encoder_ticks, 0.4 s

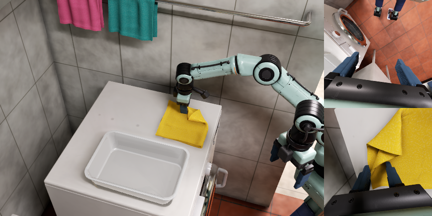R joints 48 31 10 62 -29 71 8, 294 -617 43, -15 -15 -98, 65 73 -21, 40. L joints -50 22 -1 74 -19 93 48, 292 -54 279, 0 0 -100, 0 100 0, 94. Torso joints 292. Camera 906 341 1159, -33 -63 -71, -89 46 1
2599,2399,2167,2748,1719,2857,2134,40,1479,2303,2038,2894,1835,3108,2598,94,292

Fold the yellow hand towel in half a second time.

2653,2389,2196,2699,1794,2894,2056,40,1479,2303,2038,2894,1834,3108,2598,94,292
